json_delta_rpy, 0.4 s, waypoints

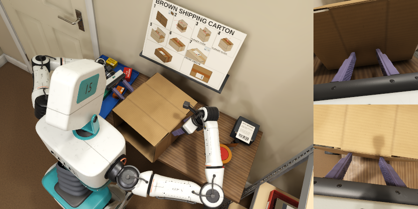R 416 -244 191, 2 36 -93, 100 -5 0, 80. L 434 87 84, -5 -95 -32, -100 6 0, 60. Base. Camera -166 -428 1293, 46 27 -84, 62 -78 9

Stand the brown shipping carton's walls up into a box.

{"right": {"position": {"x": -3.3, "y": -7.9, "z": -34.6}, "rotation": {"roll": 33.5, "pitch": -1.2, "yaw": -0.3}}, "left": {"position": {"x": -2.7, "y": -13.6, "z": 22.3}, "rotation": {"roll": -8.4, "pitch": 0.5, "yaw": 0.0}, "grip": 0.63}, "base": {"forward": 0.0, "left": -0.1, "turn_left": 0.0}}
